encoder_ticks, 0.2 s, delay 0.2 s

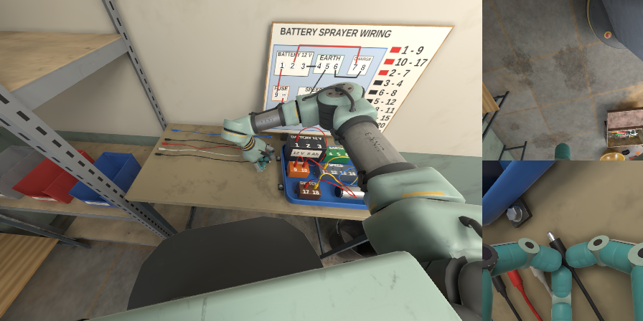R joints 91 18 -113 94 -144 120 119, 507 -185 6, 7 -53 -85, -12 84 -53, 7, tips 0 -10 130, 11 6 133, -11 5 132. L joints 167 79 -116 129 -121 165 -107, 220 384 325, 0 0 -100, 0 -100 0, 142, tips 0 82 147, 71 -41 147, -71 -41 147. Torso joints 350. Base. Head -10 50. Camera 100 -11 530, 63 -11 -77, -17 -99 0
3079,2254,760,3120,414,3411,3403,7,0,-10,130,11,6,133,-11,5,132,3949,2950,724,3517,674,3926,830,142,0,82,147,71,-41,147,-71,-41,147,350,0,0,2048,1935,2618

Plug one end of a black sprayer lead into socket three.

3121,2260,766,3142,435,3436,3386,0,0,-7,130,4,3,128,-4,2,128,3950,2951,723,3518,674,3927,830,142,0,82,147,71,-41,147,-71,-41,147,350,0,0,2048,1935,2618
